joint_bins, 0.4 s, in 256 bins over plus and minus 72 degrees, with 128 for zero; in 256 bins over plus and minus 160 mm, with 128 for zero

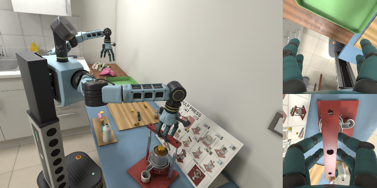R joints 61 125 -64 79 -74 95 -38, 167 -697 1035, 0 1 -100, -100 6 0, 22, tips 18 -18 131, 19 20 131, -19 20 131, -19 -19 131. L joints 120 32 -101 69 -68 104 -53, 537 197 1132, 0 0 -100, 0 -100 0, 112, tips 19 66 131, 19 -66 131, -19 -66 131, -19 66 131. Torso joints 660. Base. Camera -354 -947 1508, 70 56 -45, 66 -75 10

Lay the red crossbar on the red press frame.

128 127 127 127 128 127 127 16 128 128 128 128 128 128 128 128 128 128 128 128 128 128 128 128 128 128 128 255 128 128 128 128 128 128 128 128 128 128 128 128 128 128 128 128
